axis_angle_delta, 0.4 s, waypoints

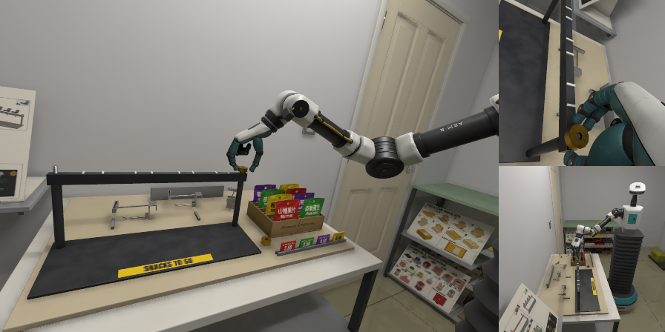R 520 -533 1064, -1 -1 -100, 97 -22 -1, 33, tips 15 23 124, 24 71 125, 6 71 125, -10 41 65, -22 39 59. Base. Camera 696 104 1230, -28 -93 -24, -96 25 14

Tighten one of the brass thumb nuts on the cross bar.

position: 0.1 0.0 0.0; rotation: 0.02 0.00 1.00 41.6; gripper: 3.0; thumb: 0.0 0.2 0.0; index: 0.0 -0.2 0.0; middle: 0.0 -0.3 0.0; ring: 0.0 -0.1 0.1; little: 0.1 0.0 0.1
base: 0.0 0.0 0.0
